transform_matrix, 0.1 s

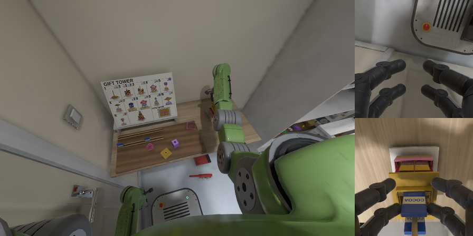R 620 -439 1004, -1 -17 -99, 100 -1 -1, 44, tips 18 -30 147, 18 30 147, -18 24 144, -18 -24 145. L 195 190 691, 0 0 -100, -98 -20 0, 21, tips 18 18 146, 18 -18 147, -18 -18 147, -18 18 147. Base. Head -14 53. Camera 104 -19 1622, 58 -14 -80, -24 -97 0
right matrix: 0.004 1.000 -0.013 0.620 0.986 -0.006 -0.168 -0.439 -0.168 -0.012 -0.986 1.004; gripper: 0.044; thumb: 0.018 -0.030 0.147; index: 0.018 0.030 0.147; middle: -0.018 0.024 0.144; ring: -0.018 -0.024 0.145
left matrix: 0.197 -0.980 0.001 0.195 -0.980 -0.197 0.003 0.190 -0.003 -0.002 -1.000 0.691; gripper: 0.021; thumb: 0.018 0.018 0.146; index: 0.018 -0.018 0.147; middle: -0.018 -0.018 0.147; ring: -0.018 0.018 0.147
base: 0.000 0.000 0.000
head: -0.242 0.930

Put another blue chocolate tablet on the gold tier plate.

right matrix: 0.004 1.000 -0.013 0.619 0.986 -0.006 -0.168 -0.435 -0.168 -0.012 -0.986 1.022; middle: -0.018 0.026 0.146; ring: -0.018 -0.026 0.145
left matrix: 0.197 -0.980 0.001 0.196 -0.980 -0.197 0.003 0.190 -0.002 -0.002 -1.000 0.691
